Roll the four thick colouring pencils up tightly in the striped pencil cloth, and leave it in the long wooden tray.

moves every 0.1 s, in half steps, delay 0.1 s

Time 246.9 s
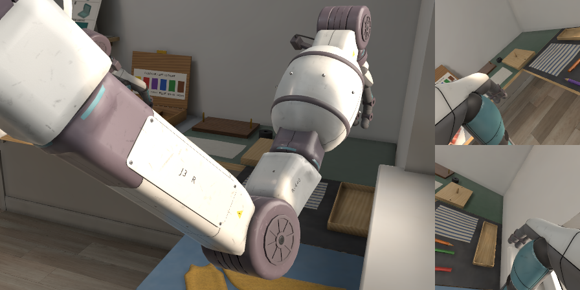C520 R573577502500600499564501577119t521486652i530630654m506630655e513590403 L439601584500600499436500423119t521513652i530370654m506370654e342598503

B488536496
B488534497
B489532497
B490530497
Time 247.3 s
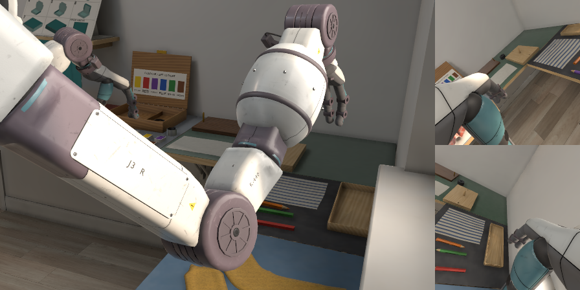C520 R559577506500600499565501576119t521486652i530630654m506630655e498590408 L426601590500600499435500424119t521513652i530370654m506370654e328598509

B491526497
B492522498
B494518498
B496514499
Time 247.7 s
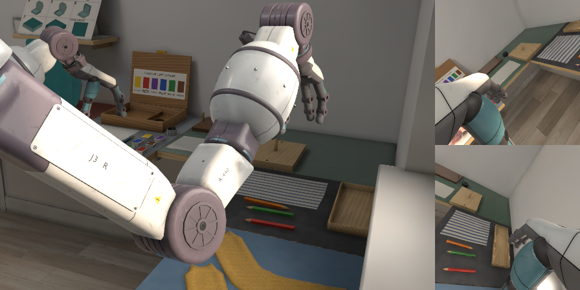C520 R548577509500600499565501576119t521486652i530630654m506630655e487590411 L416601594500600499435500424119t521513652i530370654m506370654e318598514

B497510499
B498506500
B499502499
B501502498
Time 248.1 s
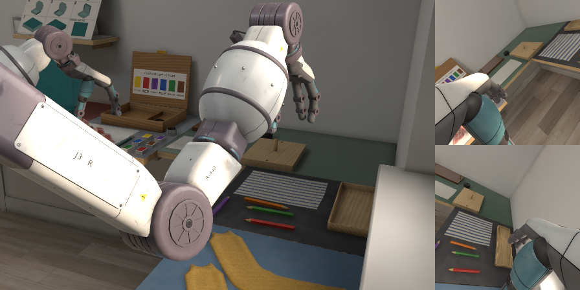C520 R544577510500600499566501576119t521486652i530630654m506630655e482590413 L412601596500600499434500424119t521513652i530370654m506370654e313598516

B502504496
B503506495
B504508493
B506511490
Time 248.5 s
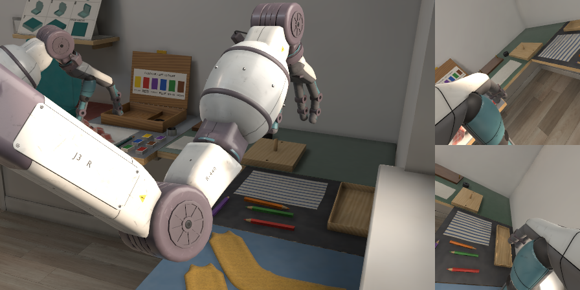C520 R545577509500600499566501575119t521486652i530630654m506630655e482590413 L414601596500600500434500425119t521513652i530370654m506370654e314598518

B507514488
B508516486
B509517484
B511519482
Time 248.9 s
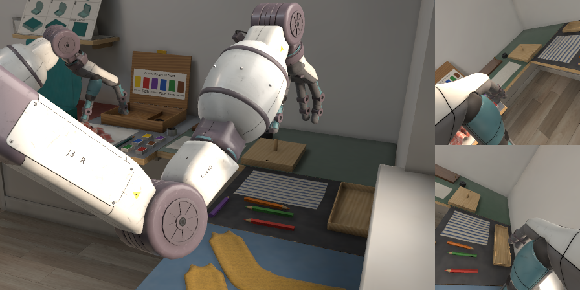C520 R546577509500600499569501573119t521486652i530630654m506630655e480590415 L418601600500600500431500427119t521513652i530370654m506370654e316598526

B512521481
B512523479
B513525477
B515527475
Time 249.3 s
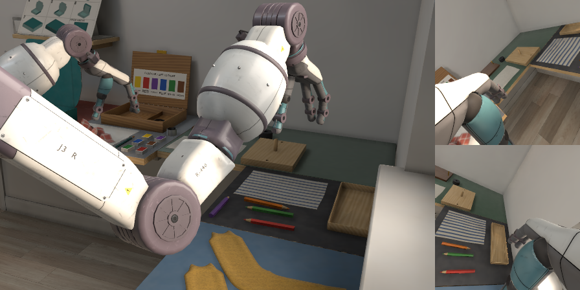C520 R549577508500600499573501569119t521486652i530630654m506630655e477590418 L426601607500600499427500431119t521513652i530370654m506370654e319598538

B516529474
B516530472
B517531471
B518533470
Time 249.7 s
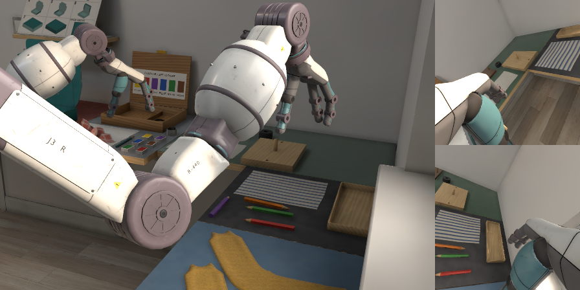C520 R551577507500600499577501564119t521486652i530630654m506630655e473590422 L435601613500600500423500436119t521513652i530370654m506370654e325598554

B519534469
B520535467
B520536466
B521538465
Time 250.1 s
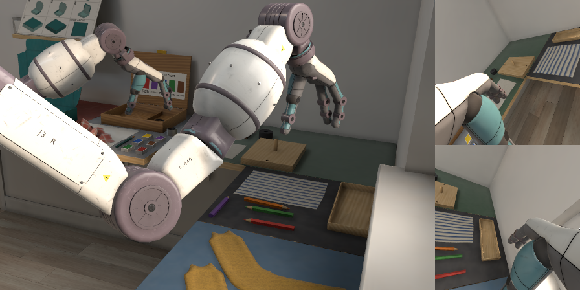C520 R555577505500600499583501556119t521486652i530630654m506630655e470590428 L450601622500600499417500444119t521513652i530370654m506370654e334598572

B521539465
B522539464
B522539463
B523540463
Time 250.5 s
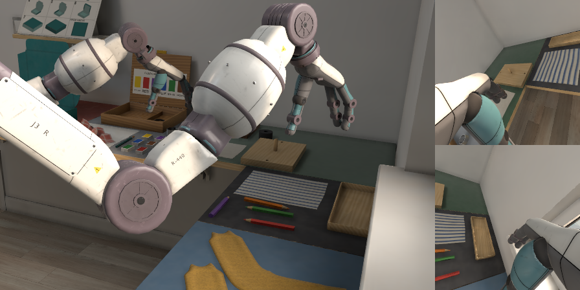C520 R559577503499600499588501547119t521486652i530630654m506630655e466590435 L467601630500600499412500453119t521513652i530370654m506370654e346598592

B523541462
B523541462
B523541462
B523541462
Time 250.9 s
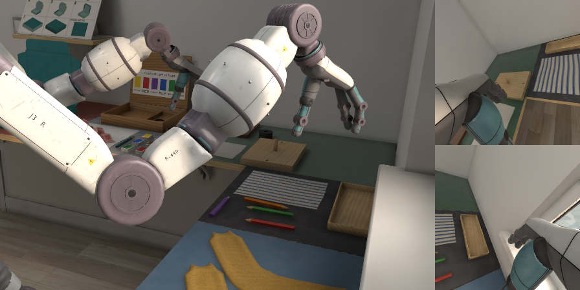C520 R563577499499600499593501536119t521486652i530630654m506630655e462590442 L485601636500600499407500463119t521513652i530370654m506370654e361598612

B523541462
B523541462
B522540463
B522540463
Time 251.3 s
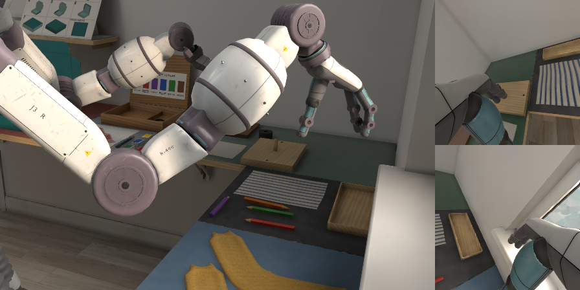C520 R566577496499600499597501526119t521486652i530630654m506630655e460590450 L504601640500600499403500474119t521513652i530370654m506370654e378598630

B522540463
B522539464
B521538465
B521537466
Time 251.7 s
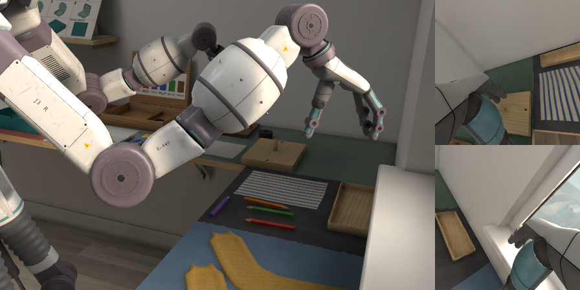C520 R569577492499600499599501515119t521486652i530630654m506630655e458590458 L523601642500600499401500485119t521513652i530370654m506370654e397598646

B520536466
B519535468
B519534469
B518532470
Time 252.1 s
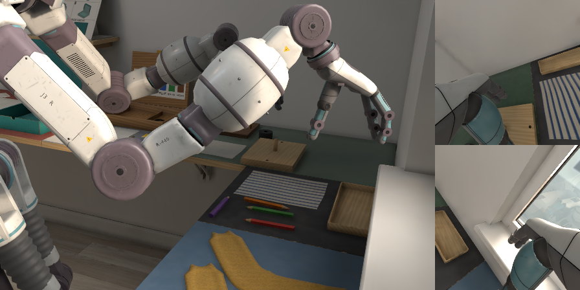C520 R571577488499600500600501505119t521486652i530630654m506630655e458590465 L541601642500600499400500495119t521513652i530370654m506370654e415598658

B517531471
B516529473
B515528475
B514526476
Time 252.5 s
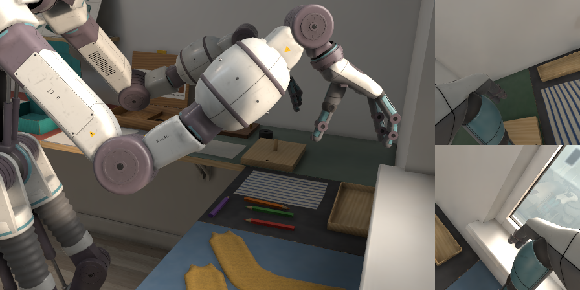C520 R573577485499600500600501497119t521486652i530630654m506630655e458590471 L555601641500600499400500503119t521513652i530370654m506370654e431598668

B513524477
B512522479
B511521481
B510519483
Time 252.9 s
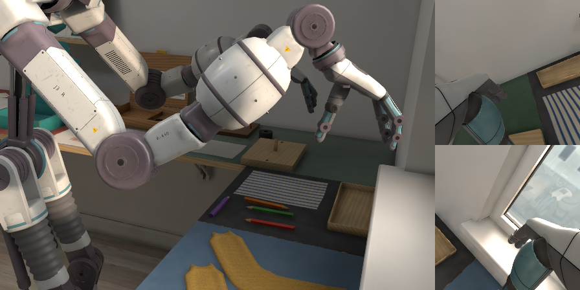C520 R573577482499600500600501490119t521486652i530630654m506630655e458590476 L567601639500600499400500510119t521513652i530370654m506370654e445598674

B509517485
B508514487
B507512489
B505510491
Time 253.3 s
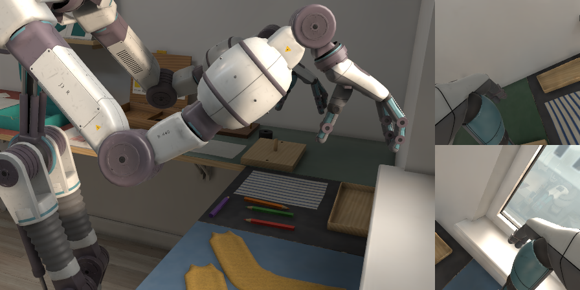C520 R574577480499600500599501486119t521486652i530630654m506630655e459590480 L575601637500600499401500514119t521513652i530370654m506370654e455598678

B504508493
B503506495
B502503497
hold
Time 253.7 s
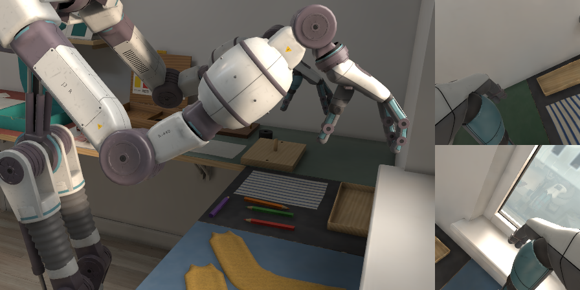C520 R575577479499600500599501483119t521486652i530630654m506630655e459590481 L579601636500600499401500516119t521513652i530370654m506370654e459598679

hold
hold
hold
hold
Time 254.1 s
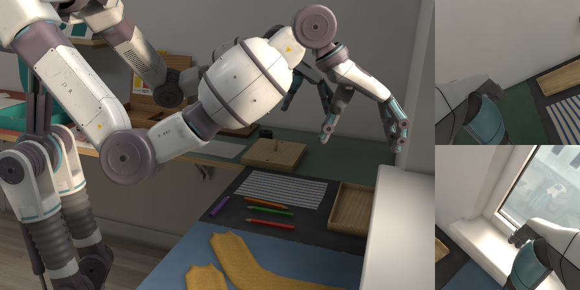C520 R574577479499600500599501483119t521486652i530630654m506630655e459590481 L579601636500600499401500517119t521513652i530370654m506370654e460598679

hold
hold
hold
hold
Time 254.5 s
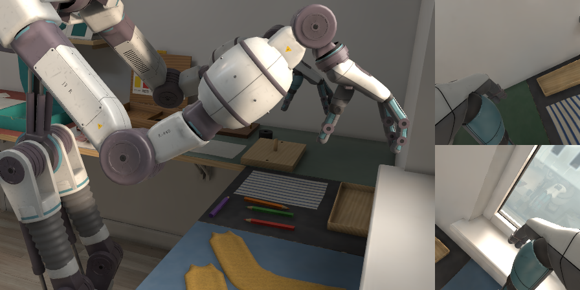C520 R575577479499600500599501483119t521486652i530630654m506630655e459590481 L579601636500600499401500517119t521513652i530370654m506370654e460598679

Li498500500m500512500
Li495500500m500542491
Li493500499m501567464
Li494500499m502559446
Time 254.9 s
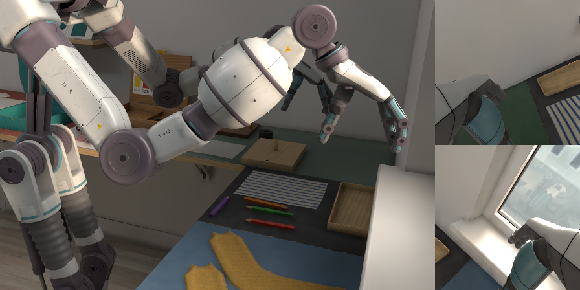C520 R575577479499600500599501483119t521486652i530630654m506630655e459590481 L579601636500600499401500517114t521514652i528371654m506387653e460598679

Lm501531455
Lm501508474
Lm501502489
hold
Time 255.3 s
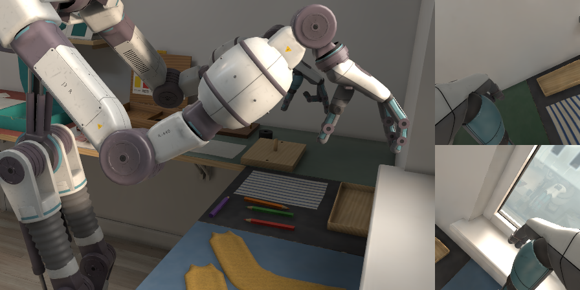C520 R575577479499600500599501483119t521486652i530630654m506630655e459590481 L579601636500600499401500517085t521514652i522371653m508445601e460598679

hold
Lm500500499
hold
Rm500499500
Ri498500500m500485501
Ri495500500m500447484
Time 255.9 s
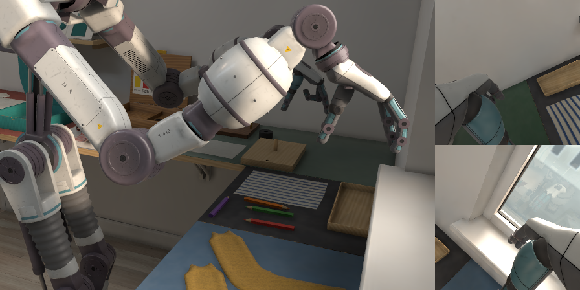C520 R575577479499600500599501483119t521486652i530630654m506630655e459590481 L579601636500600499401500517085t521514652i522371653m508446593e460598679

Ri493500499m502430455
Ri494500499m503446446
Rm502477460
hold
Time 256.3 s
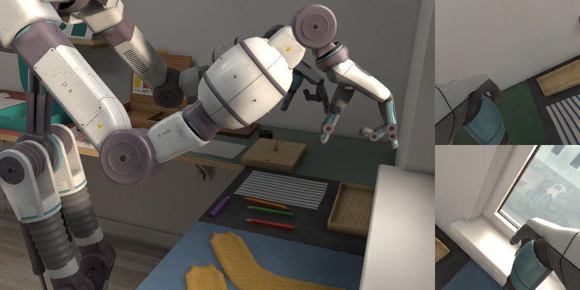C520 R575577479499600500599501483090t521486652i524629653m507565625e459590481 L579601636500600499401500517085t521514652i522371653m508446593e460598679

Rm500498492
Rm500500494
hold
hold
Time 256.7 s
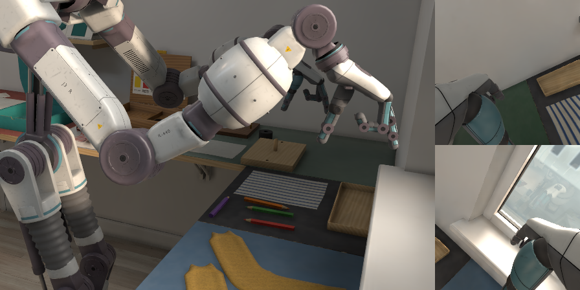C520 R575577479499600500599501483085t521486652i522629653m508554596e459590481 L579601636500600499401500517085t521514652i522371653m508446593e460598679

hold
R480520524500502500500t500503501i500489502 L488512489500506500500t500497501i500511502
R459542549500506500500t500507501i500486502 L479524478500512500500t500493501i500514502
R447556563500506500500t500510501i500485501 L472530472500516500500t500490501i500515501
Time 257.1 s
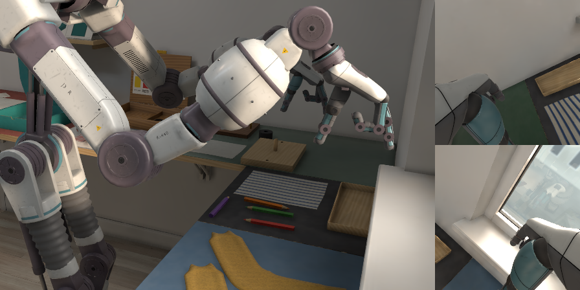C520 R572580482499600500598501482081t522488652i522623654m508554593e458592482 L578603634500600500402500520080t522512652i522377654m508446593e459598679

R447548563500506500500t500510500i500488500e445542497 L474522473500516500500t500490500i500512500
R449548562500506500500t500510500i500489500e445534488 L474524473500516500500t500490500i500511500
R448556557501506502500t500510500i500490495 L474530473500514500500t500490500i500510495
R450556560501506502500t500511500i501490490 L474530473500514500500t500489500i501510490
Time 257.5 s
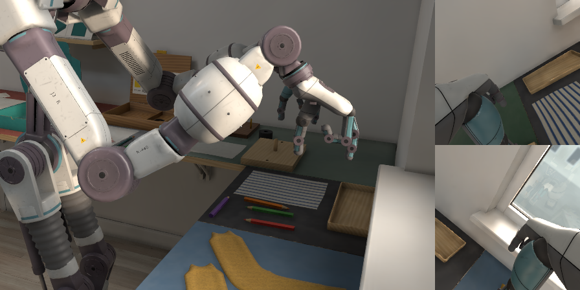C520 R561591495500600499597500477059t522501653i522606654m508554593e447602484 L572608629500600500405500531059t522499653i522394654m508446593e455600680

R450550560500506500500t500510499i502490485 L473528475500516500500t500490499i502510485
R449550562500506500500t500510494i502491486e449536524 L473528475498516500500t500490494i502509486
R449552562502506500500t502511486i502491491e448524495 L472528472498516501500t502489486i502509491
R450552560502506500500t502511481i501491496e451522492 L472528470500516502500t502489481i501509496
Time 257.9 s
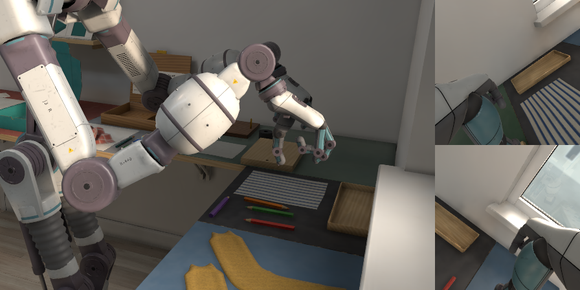C520 R551600505500600500596500473041t522513652i524593639m508554593e435610489 L567614624500600500408500540040t522487652i524407639m508446593e450603681

R451550556500506500500t501509486i501491499 L474526471500514500500t501491486i501508499
R450554560500506502500t501508493i501495500 L474532473500514500500t501492493
R449550562500504502500t500509498i500496500 L475526475500516500500t500491498
R449550562500506500500t500508500i500498500e449524524 L475526477500516500500t500502502
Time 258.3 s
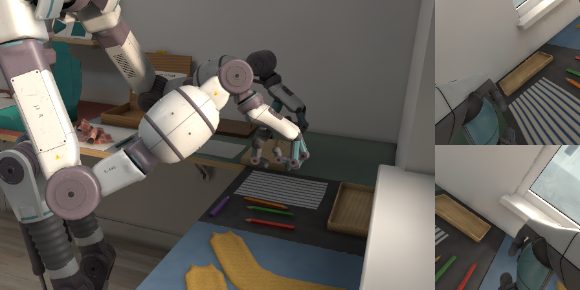C520 R539612519500600500595500468021t524527634i526583635m508554593e424616491 L561620617500600500414500551021t524473634i526417635m508446593e446605681

R450552560502506500500t500504500e451516504 L471528474500514500500t500498499i501507498m500500497
R448552557502506500500t500502500e458510494 L472530470500514500500t500499500i500501500m501500500
R448550557500506500500t500502500e457514506 L474528471500516500500t500495499m500500501
R448554559500506502500t500499500i500498500e452518525 L476530473500516502500t500499500i500498501
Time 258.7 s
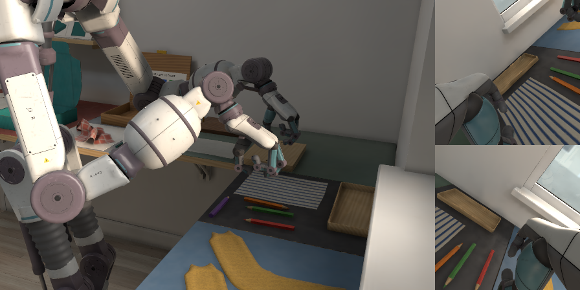C520 R530621530500600500594500465014t524533633i526582635m508554593e414620493 L556625612500600500419500559017t524471633i526421634m509446591e443606681

R452550560500506500500t500501499i500496499m500500498 L475528477498516501500t500497500i500498501
R455546557t500500499i500500499m500500501 L476530480498512500500i500499500
R456548553501504502500t500502500i500501500m500500501e467508508 L478538480500510500500
R463542542e484500482 L484536482
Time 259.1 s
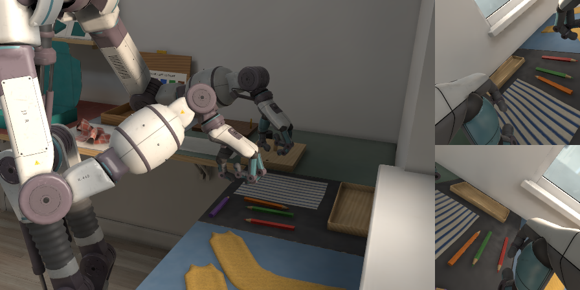C520 R519632543501600500592499461012t524534633i526579635m508554592e404624499 L551632607500600500426500567015t524467634i526418635m508446593e440607681

R471538534e485500484 L486538482
R471538532 L485546484
R471534534 L488542489
R471532534 L490540491
